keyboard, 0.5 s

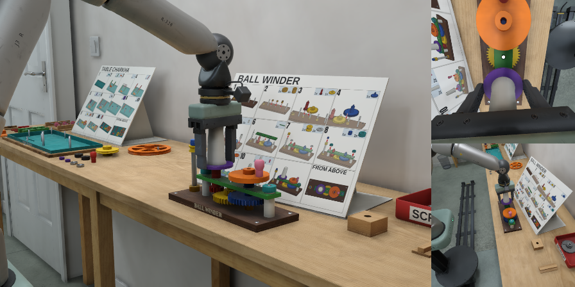R -2 231 1106, 0 100 0, -73 1 -68, 70. Base. Camera 328, 0 17 98, 100 1 0

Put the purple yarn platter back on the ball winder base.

> f6 z16
